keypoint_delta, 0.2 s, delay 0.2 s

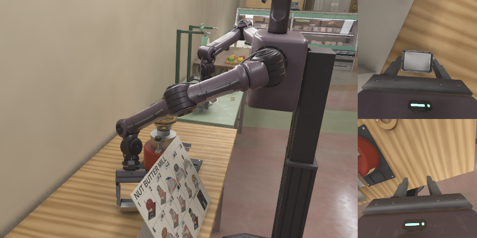R 149 558 1563, 0 100 0, 50 0 87, 48. L -158 744 1007, 2 90 -44, -100 0 -5, 79. Base. Camera 780, 1 37 93, 100 -3 0

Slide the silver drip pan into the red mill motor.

R500500499 L515397510497500508485501495 B500500500
